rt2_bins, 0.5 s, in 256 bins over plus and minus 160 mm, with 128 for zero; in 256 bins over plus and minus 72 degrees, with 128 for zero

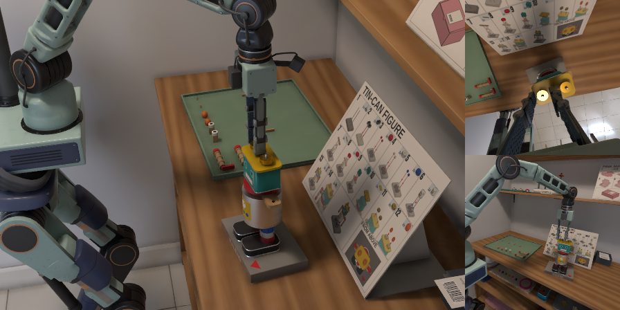R 467 -359 266, 0 0 -100, 5 -100 0, 35. Base. Camera 222 -1551 1012, 14 83 -54, 98 -18 -4

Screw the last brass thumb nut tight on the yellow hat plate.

0 128 128 128 128 128 81 226 128 128 128
